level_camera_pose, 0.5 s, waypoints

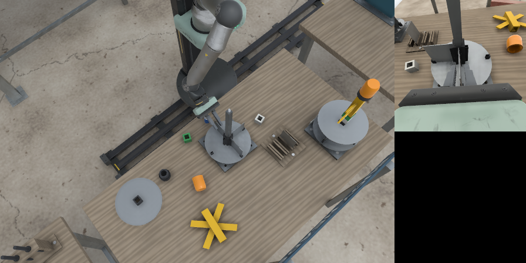R 2 1375 615, 51 56 -65, -78 0 -62, 19. Base. Camera 2178, -6 92 39, 100 7 0
R500844404551556435422500438019 B500500500

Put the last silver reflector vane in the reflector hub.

R500836407
